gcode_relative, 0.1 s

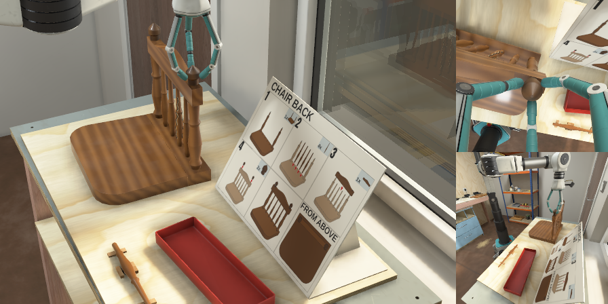R 410 -725 299, -1 0 -100, -90 -44 0, 30, tips 0 -21 200, 19 11 199, -18 10 200. Base. Camera -964 -1198 1018, 81 23 -54, 27 -96 0

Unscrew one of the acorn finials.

G91 G1 X0.3 Y-0.5 Z0.1 A0.0 B0.0 C5.7 S14.1
M100 (thumb) 0.0 1.0 -0.4
M100 (index) -1.7 -0.9 -0.5
M100 (middle) 2.1 -0.8 -0.8
